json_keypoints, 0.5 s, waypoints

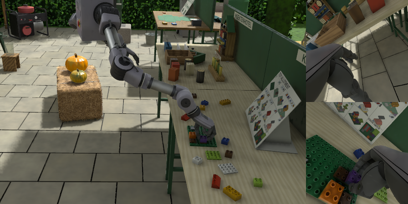R 397 -712 34, 1 1 -100, 95 -32 0, 27, tips 14 24 124, 22 66 125, 5 66 125, -12 43 56, -28 40 51. L 344 484 25, 0 0 -100, -100 0 0, 96, tips 15 12 123, 26 -105 124, 5 -106 125, -16 -106 122, -40 -102 103. Base. Camera -287 -1948 819, 30 87 -40, 95 -31 4
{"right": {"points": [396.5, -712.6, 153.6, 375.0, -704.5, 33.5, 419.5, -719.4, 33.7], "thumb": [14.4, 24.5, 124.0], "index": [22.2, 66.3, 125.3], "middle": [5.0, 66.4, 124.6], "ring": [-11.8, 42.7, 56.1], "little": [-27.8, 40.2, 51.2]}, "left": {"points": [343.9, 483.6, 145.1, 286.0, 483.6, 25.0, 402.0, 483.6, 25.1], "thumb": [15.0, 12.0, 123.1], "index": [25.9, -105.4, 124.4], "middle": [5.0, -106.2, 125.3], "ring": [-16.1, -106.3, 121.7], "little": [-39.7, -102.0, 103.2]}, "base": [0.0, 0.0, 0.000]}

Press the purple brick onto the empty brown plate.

{"right": {"points": [396.5, -713.0, 159.2, 369.9, -702.9, 39.1, 424.9, -721.4, 39.4], "thumb": [14.3, 18.6, 123.9], "index": [22.4, 71.4, 125.3], "middle": [5.0, 71.6, 124.4], "ring": [-11.5, 41.9, 56.0], "little": [-27.4, 39.5, 51.2]}, "left": {"points": [343.6, 483.9, 145.3, 285.7, 483.9, 25.2, 401.7, 483.9, 25.3]}, "base": [0.3, 0.0, 0.000]}
